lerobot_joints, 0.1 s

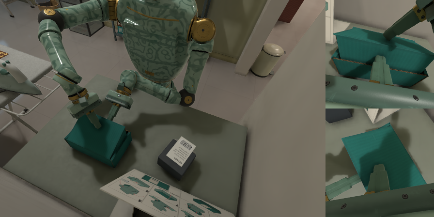R joints 110 21 -109 78 125 -53 -10, 617 -15 917, 19 49 -85, 95 -30 4, 0. L joints 47 8 -66 108 7 -105 97, 555 -2 885, 92 0 -38, 0 -100 -1, 0. Torso joints 250. Base. Camera 879 341 1532, -58 -19 -79, -39 92 6
{"right_j1.pos": 109.5, "right_j2.pos": 21.1, "right_j3.pos": -109.2, "right_j4.pos": 78.5, "right_j5.pos": 125.1, "right_j6.pos": -52.6, "right_j7.pos": -10.3, "right_grip.pos": 0, "left_j1.pos": 46.5, "left_j2.pos": 8.5, "left_j3.pos": -65.6, "left_j4.pos": 108.3, "left_j5.pos": 7.1, "left_j6.pos": -105.1, "left_j7.pos": 96.8, "left_grip.pos": 0, "t1.pos": 250.3, "forward.pos": 0.0, "left.pos": 0.0, "turn_left.pos": 0.0}

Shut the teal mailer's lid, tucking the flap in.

{"right_j1.pos": 108.8, "right_j2.pos": 21.1, "right_j3.pos": -109.7, "right_j4.pos": 78.6, "right_j5.pos": 124.1, "right_j6.pos": -51.6, "right_j7.pos": -10.3, "right_grip.pos": 0, "left_j1.pos": 46.0, "left_j2.pos": 16.4, "left_j3.pos": -61.8, "left_j4.pos": 120.3, "left_j5.pos": 19.1, "left_j6.pos": -109.8, "left_j7.pos": 88.3, "left_grip.pos": 14, "t1.pos": 249.9, "forward.pos": 0.1, "left.pos": 0.1, "turn_left.pos": 0.0}
